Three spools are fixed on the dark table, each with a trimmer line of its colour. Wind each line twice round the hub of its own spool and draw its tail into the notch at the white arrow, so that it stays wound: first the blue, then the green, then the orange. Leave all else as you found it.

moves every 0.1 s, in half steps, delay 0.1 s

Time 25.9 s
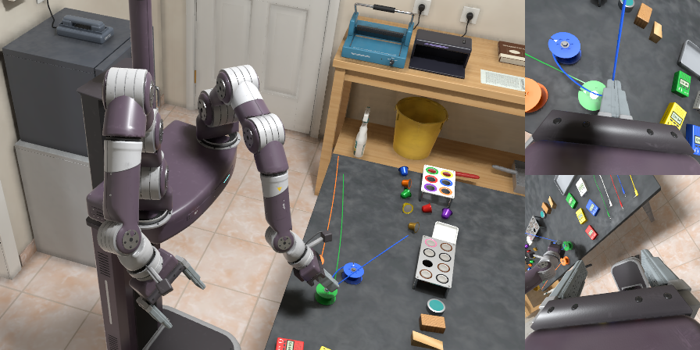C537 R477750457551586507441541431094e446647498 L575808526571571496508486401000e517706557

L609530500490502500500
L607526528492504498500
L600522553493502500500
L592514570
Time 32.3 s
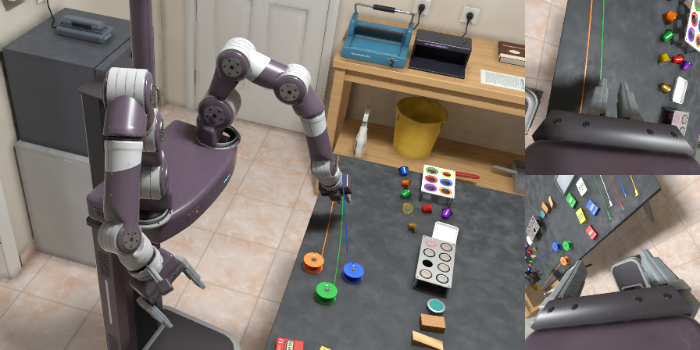C537 R478750458551586507441541431094e446647498 L588803619542582539591464477021e534693603

hold
hold
hold
L504528509485500517500
L507556514471500532500
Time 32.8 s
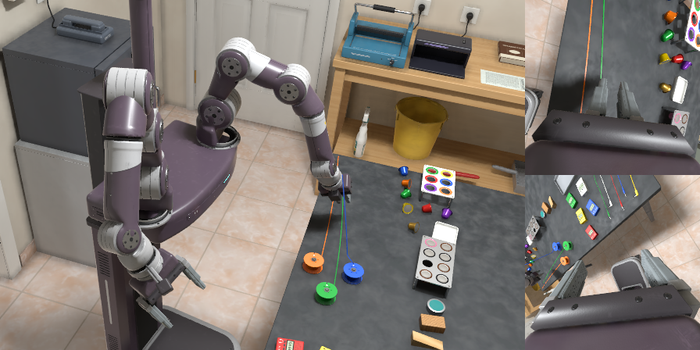C537 R477750457551586507441541431094e446647498 L587803619542582539591464477021e534693603

L509558513468500534500
L506544508472500529500
L502534503474500525500
L498526501477500523500
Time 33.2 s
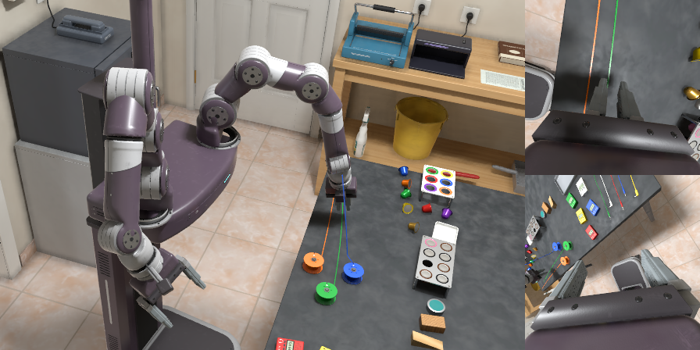C537 R478750458551586507441541431094e446647498 L589814621522595521597482483021e549695610

L499518503481500518500
L498516501484500516500
L500516500484500516500
L499516496483500514500
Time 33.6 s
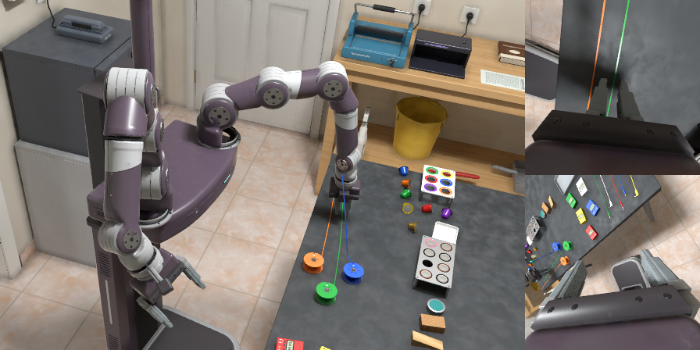C537 R478750458551586507441541431094e446647498 L588819621507599508599494486021e562696616

L499516496
L501518497
L500516500
L500512500
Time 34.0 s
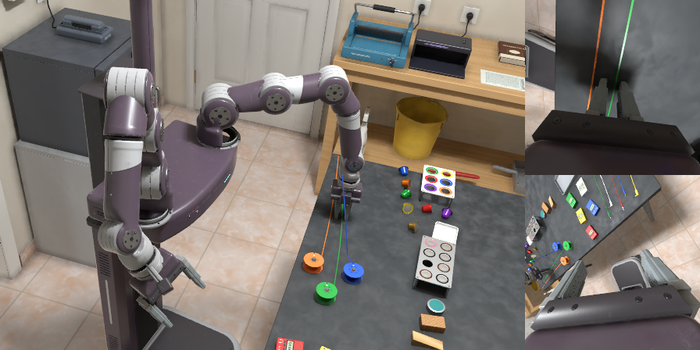C537 R478750458551586507441541431094e446647498 L588823620500600500599500486021e563701618

hold
L498508501500500500500
hold
hold
